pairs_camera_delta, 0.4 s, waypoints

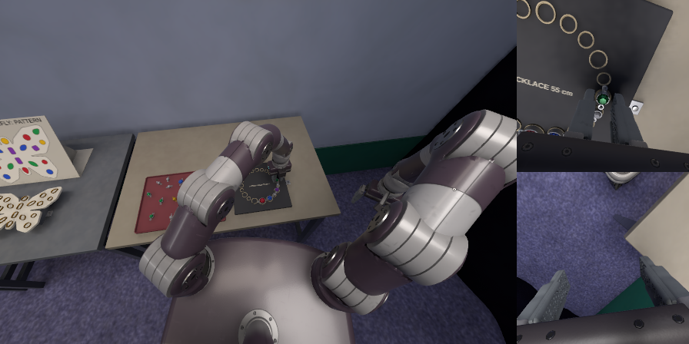R 417 126 704, 0 55 83, -87 -41 27, 94. L 90 30 888, 0 56 83, 97 -21 15, 24. Base. Camera 794, 0 -55 -83

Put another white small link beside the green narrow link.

R: position x=+0 y=+0 z=+0 | L: position x=-140 y=-3 z=-23 rotation rx=+0.2 ry=-15.0 rz=-22.5
